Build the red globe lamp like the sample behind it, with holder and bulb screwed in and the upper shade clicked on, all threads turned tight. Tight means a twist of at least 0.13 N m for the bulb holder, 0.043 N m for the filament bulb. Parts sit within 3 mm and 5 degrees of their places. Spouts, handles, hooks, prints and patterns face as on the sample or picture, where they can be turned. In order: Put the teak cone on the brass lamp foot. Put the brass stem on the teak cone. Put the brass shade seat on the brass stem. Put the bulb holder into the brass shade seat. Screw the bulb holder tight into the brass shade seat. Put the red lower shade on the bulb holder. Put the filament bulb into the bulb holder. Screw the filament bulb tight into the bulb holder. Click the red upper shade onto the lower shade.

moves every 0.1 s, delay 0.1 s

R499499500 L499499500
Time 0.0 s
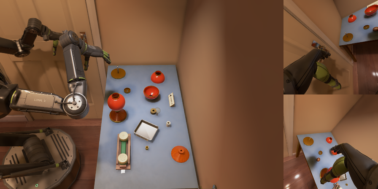C549 R441692463500600500581500558096t515488623i521606624m504606625r487607622l472604602e435673380 L380712520500600500419500441096t515512623i521394624m504394625r487393622l472396602e309717527

R499496500 L499496500
R499490499e500491500 L499490499e500491500
R499482499e500483499 L500482499e499482499
R499475499e500476500 L500475500e500476500
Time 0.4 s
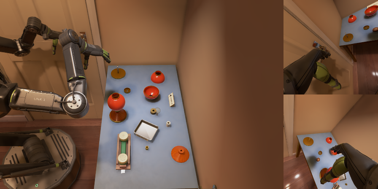C549 R441689463500600500581500558096t515488623i521606624m504606625r487607622l472604602e435672380 L380709520500600500419500441096t515512623i521394624m504394625r487393622l472396602e310716527

R499472500e500475501 L499472500e503476501
R499474500e500477501 L499474499e503477501
R499476500e500479501 L499477499e501479500
R499478499e500479500 L499478499e500479500
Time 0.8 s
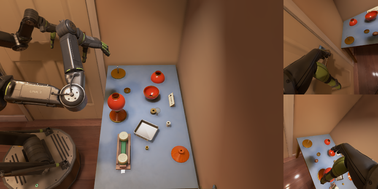C549 R441678463500600500581500558096t515488623i521606624m504606625r487607622l472604602e435661380 L380698520500600500419500441096t515512623i521394624m504394625r487393622l472396602e311706527

R499479499e500479500 L499479500e499479500
R499484499e500482499 L499484500e496482499
R499491500e499489499 L499491500e495489499
hold
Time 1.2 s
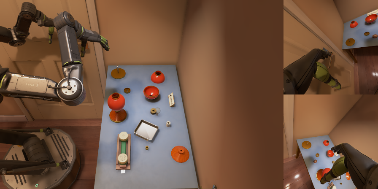C549 R441670463500600500581500558096t515488623i521606624m504606625r487607622l472604602e435653380 L380691520500600500419500441096t515512623i521394624m504394625r487393622l472396602e310697527

hold
hold
L499498499
hold
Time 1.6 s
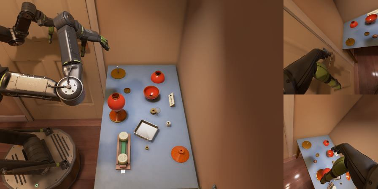C549 R441670463500600500581500558096t515488623i521606624m504606625r487607622l472604602e435652380 L380691520500600500419500441096t515512623i521394624m504394625r487393622l472396602e309696527

B502498496
R499499499 B505495488
B510490477
B514485466
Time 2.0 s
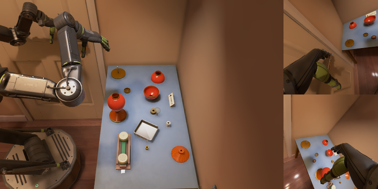C549 R443670460501600500583500556096t515488623i521606624m504606625r487607622l472604602e436652378 L384691519500600500418500443096t515512623i521394624m504394625r487393622l472396602e312696527

B518481457
B521477448
B524473441
B526470435
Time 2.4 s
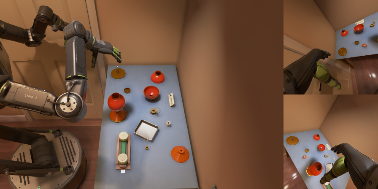C549 R460670439500600500590500544096t515488623i521606624m504606625r487607622l472604602e440652361 L409691506500600500411500455096t515512623i521394624m504394625r487393622l472396602e336696524

B529467428
B530465423
B531464421
B532463420
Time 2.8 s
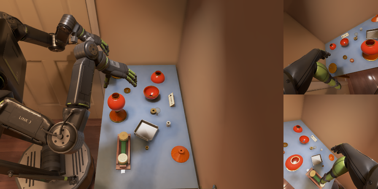C549 R478670403500600500597500524096t515488623i521606624m504606625r487607622l472604602e442652332 L443691479500600500403500476096t515512623i521394624m504394625r487393622l472396602e375696513

B532464421
B531464421
B529466425
B528467429
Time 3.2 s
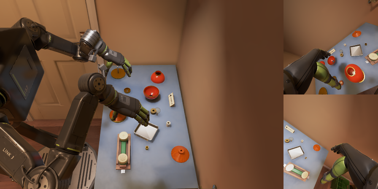C549 R489670359500600500600500500096t515488623i521606624m504606625r487607622l472604602e437652298 L473691441500600500400500500096t515512623i521394624m504394625r487393622l472396602e415696491

B526470434
B524473441
L499499501 B521478450
B518481457
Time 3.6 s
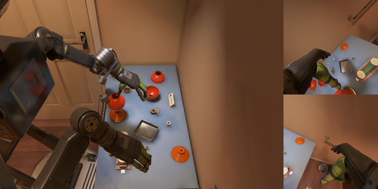C549 R489670322500600500598500481096t515488623i521606624m504606625r487607622l472604602e426652272 L489691406500600500402500519096t515512623i521394624m504394625r487393622l472396602e443696465

B513486468
B509490478
B505495488
R499498503
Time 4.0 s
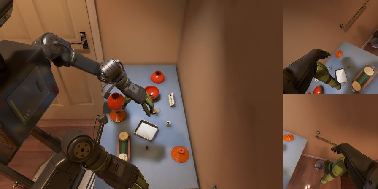C549 R487670306500600500596500472096t515488623i521606624m504606625r487607622l472604602e419652260 L494691389500600500404500527096t515512623i521394624m504394625r487393622l472396602e456696450

hold
hold
hold
hold
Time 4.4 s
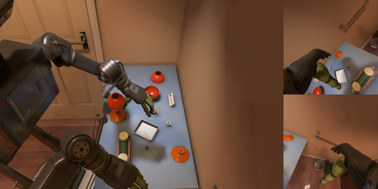C549 R487670306500600500596500472096t515488623i521606624m504606625r487607622l472604602e418652259 L494691390500600500404500528096t515512623i521394624m504394625r487393622l472396602e456696449

hold
hold
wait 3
Li501500500r500508501l500501501
Li502500500m501500500r500538496l502520507
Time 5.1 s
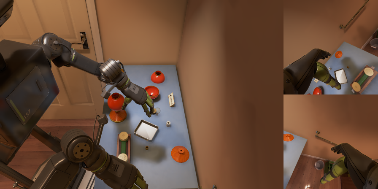C549 R487670306500600500596500472096t515488623i521606624m504606625r487607622l472604602e418652259 L495691389500600500404500528096t515512623i521394624m504394625r487393622l472396602e456696449

Lm502500500r502563471l505552499
Li502500500r502555450l507563472
Lr502529450l505544452
Lr501507474l502515459
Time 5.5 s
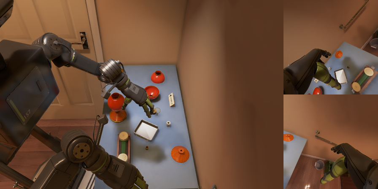C549 R487670306500600500596500472096t515488623i521606624m504606625r487607622l472604602e418652259 L495691389500600500404500528096t515512623i523395624m506394625r489454596l476446602e456696449

Lr501501494l500500480
Lr501500498
L502502500t500489501i500515501m500512500r500499496l501500498e501498504
L507506500t500488501e502494511
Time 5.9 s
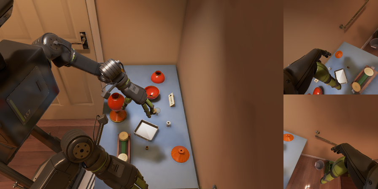C549 R487670306500600500596500472096t515488623i521606624m504606625r487607622l472604602e418652259 L495691389500600500404500528096t515512623i524395624m506394625r490461570l478461561e456696449

L515513501500499500500t500487501i500513500m500512500e500494513
L524521501t500488500i500503500m500511500
L532528500500498500500t500494500i500505500m500505500
L538532499t500495500m500505500
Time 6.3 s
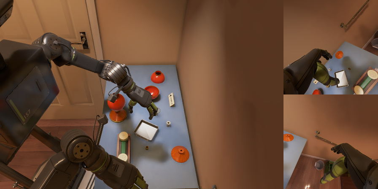C549 R487670306500600500596500472096t515488623i521606624m504606625r487607622l472604602e418652259 L501697389500600500404500527073t515498624i524410625m506408625r490460566l479461560e456694453

L541534497500498499500t500496500i500502500
L543534495500497499500t501485499i499506500m500507499r500500498l500500498
L544532492t500496500i500503500m500502500r500500499l500500499
L544531488500498499500t500502500i500500499r500499500l500500501
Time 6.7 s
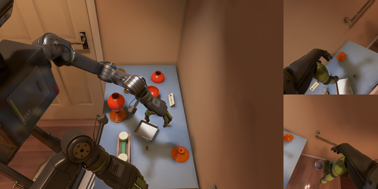C549 R487670306500600500596500472096t515488623i521606624m504606625r487607622l472604602e418652259 L520711388499600500403499523061t515490624i524414626m506414625r490460566l479461559e456696451

L542533485500498499500i500497500r500500501l500500501
L539536484499498499500
L535539486499497499500t500502500
L532543488
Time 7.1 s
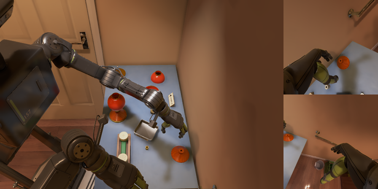C549 R487670306500600500596500472096t515488623i521606624m504606625r487607622l472604602e418652259 L538726382499600500402499521062t515491624i523414625m506415625r490460566l479461560e460695440

L525543490500498498500
L518541492500498498500
L511533495
L504523497500499499500
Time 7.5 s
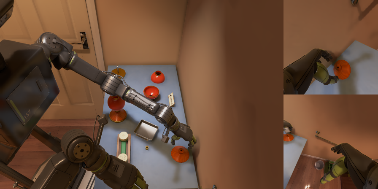C549 R487670306500600500596500472096t515488623i521606624m504606625r487607622l472604602e418652259 L549743378499600500402499517063t515492624i523414625m506414625r490460566l479461560e463693428

L500513499
L499505500
hold
hold
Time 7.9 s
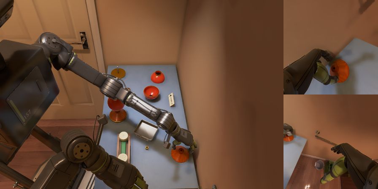C549 R487670306500600500596500472096t515488623i521606624m504606625r487607622l472604602e418652259 L551752377500600500401500516063t515492624i523414625m506414625r490460566l479461560e463693424

hold
hold
hold
L498497501
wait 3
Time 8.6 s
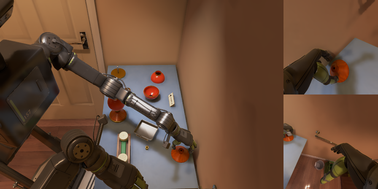C549 R487670306500600500596500472096t515488623i521606624m504606625r487607622l472604602e418652259 L551752377500600500401500516063t515492624i523414625m506414625r490460566l479461560e463693424

Lt500495500i500504500m500505500
L499501501
L499503501t500495500i500505500m500505500
L498505501t500496500i500505500m501505500
L498504501t500496500i500505500m501505500
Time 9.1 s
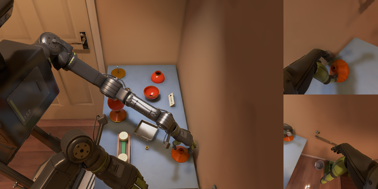C549 R487670306500600500596500472096t515488623i521606624m504606625r487607622l472604602e418652259 L551753377500600500401500516054t515488624i523418626m506419625r490460566l479461560e463693424

L499504501t500496500i500505500m500505500
L499504501t500496500i500505500m500505500
L499504501t500496500i500505500m500505500
L499504501t500496500i500505500m500505500
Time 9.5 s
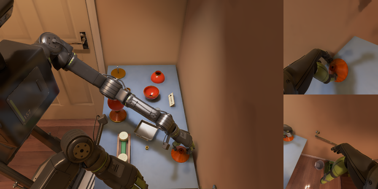C549 R487670306500600500596500472096t515488623i521606624m504606625r487607622l472604602e418652259 L551755378500600500401500516044t515483624i523424626m506425625r490460566l479461559e463693423

Lt500496500i500505500m500505500
L499500501t500496500i500505500m500505500
Lt500496500i500505500m500505500
Lt500496500i500505500m500505500
